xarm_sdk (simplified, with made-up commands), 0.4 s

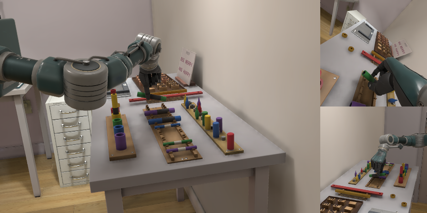R 516 149 872, 2 9 -100, -1 100 9, 5, tips 15 31 124, 16 59 126, 7 44 66, -10 40 58, -21 40 53. Base. Camera 527 -985 1177, 3 95 -30, 100 -5 -7
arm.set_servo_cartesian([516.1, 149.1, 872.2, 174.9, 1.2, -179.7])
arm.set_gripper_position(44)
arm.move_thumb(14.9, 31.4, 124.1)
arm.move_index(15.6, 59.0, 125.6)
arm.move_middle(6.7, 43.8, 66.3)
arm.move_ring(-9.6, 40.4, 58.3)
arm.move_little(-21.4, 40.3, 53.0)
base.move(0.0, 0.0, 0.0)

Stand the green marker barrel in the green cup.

arm.set_servo_cartesian([497.1, 109.0, 896.5, 170.5, -15.1, -186.1])
arm.set_gripper_position(0)
arm.move_thumb(15.9, 41.3, 121.1)
arm.move_index(16.9, 49.5, 122.5)
arm.move_middle(6.7, 43.8, 63.4)
arm.move_ring(-10.1, 41.3, 56.6)
arm.move_little(-21.2, 40.8, 51.9)
base.move(0.0, 0.2, 0.0)
